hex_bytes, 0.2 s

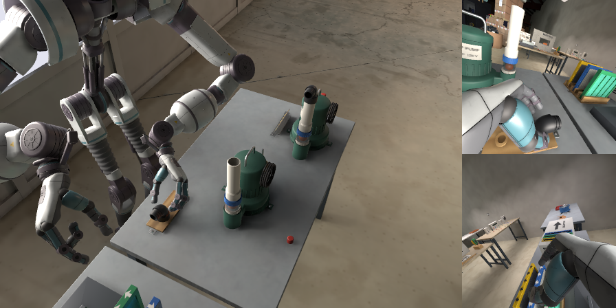R -288 707 447, 70 64 -31, -42 1 -91, 35, tips 21 20 153, 22 96 155, 9 55 93. L -222 1051 829, -33 66 -68, -90 0 44, 55, tips 22 -22 153, 34 -97 155, 9 -97 154. Base. Camera 1125, 1 70 72, 100 -1 0

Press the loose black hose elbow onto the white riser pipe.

800800800800800800B438008008008008008008008008007FF8048D98008008008297F68C381780D7AD80D80D7AC81A800800800
